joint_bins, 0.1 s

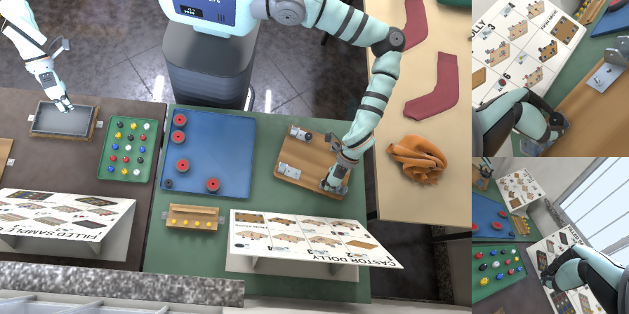R joints 47 103 -43 123 104 -35 13, 469 -299 219, 14 10 -98, 81 57 17, 0, tips 12 34 104, 18 42 105, 4 41 105. L joints 4 84 -15 96 89 -39 13, 451 500 37, -2 0 -100, -99 13 2, 13, tips 13 -21 105, 12 -59 105, 5 -36 62. Torso joints 209. Base. Camera 794 206 1065, -33 -2 -94, -22 97 6

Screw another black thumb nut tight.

128 128 128 128 128 128 128 0 128 128 128 128 128 128 128 128 128 127 123 134 127 132 123 119 0 128 128 128 128 127 128 128 127 129 128 128 128 128
